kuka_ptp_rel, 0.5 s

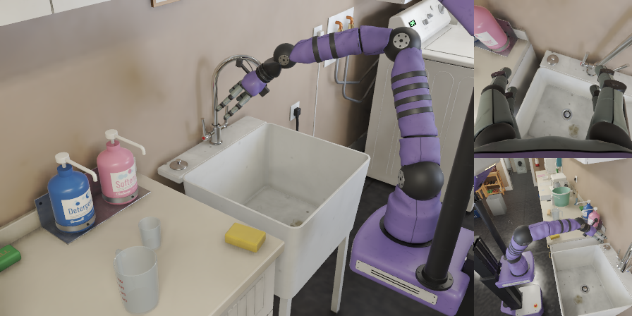R joints 52 34 68 96 -34 28 92, 697 17 1137, 66 25 -70, 36 -93 1, 126, tips 18 -74 147, 18 74 147, -18 74 147, -18 -74 147. Torso joints 531. Camera -198 1158 1793, 52 -68 -51, -80 -60 0

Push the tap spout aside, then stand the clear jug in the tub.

PTP_REL {A1 -7.36, A2 -8.78, A3 -1.31, A4 10.59, A5 -0.61, A6 -7.42, A7 10.32}
